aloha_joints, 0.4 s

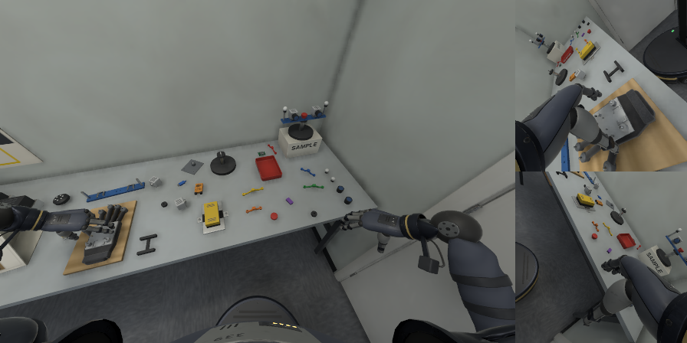R joints -22 38 26 127 72 -84 -41, 340 -330 142, 0 0 -100, 64 77 0, 96, tips 15 -12 123, 21 106 124, 4 106 125, -13 107 122, -28 104 102. L joints 45 81 -80 56 146 -69 -125, 379 595 77, 10 2 -99, -27 96 -1, 96, tips 15 11 123, 23 -104 125, 6 -104 126, -10 -40 66, -21 -39 59. Torso joints 799. Base. Head 0 48. Camera 129 0 689, 67 0 -74, 0 -100 0
[0.788, 1.407, -1.394, 0.973, 2.549, -1.208, -2.187, 1.00, 0.015, 0.011, 0.123, 0.023, -0.104, 0.125, 0.006, -0.104, 0.126, -0.010, -0.040, 0.066, -0.021, -0.039, 0.059, -0.386, 0.667, 0.446, 2.214, 1.249, -1.459, -0.709, 1.00, 0.015, -0.012, 0.123, 0.021, 0.106, 0.124, 0.004, 0.106, 0.125, -0.013, 0.107, 0.122, -0.028, 0.104, 0.102, 0.799, 0.000, 0.000, 0.000, 0.000, 0.836]

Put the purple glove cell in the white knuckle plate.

[0.805, 1.438, -1.379, 1.009, 2.529, -1.222, -2.156, 1.00, 0.015, 0.011, 0.124, 0.023, -0.104, 0.125, 0.006, -0.104, 0.125, -0.010, -0.040, 0.066, -0.021, -0.039, 0.059, -0.387, 0.667, 0.447, 2.214, 1.249, -1.459, -0.709, 1.00, 0.015, -0.012, 0.123, 0.021, 0.106, 0.124, 0.004, 0.106, 0.125, -0.013, 0.107, 0.122, -0.028, 0.104, 0.102, 0.799, 0.000, 0.000, 0.000, -0.001, 0.835]
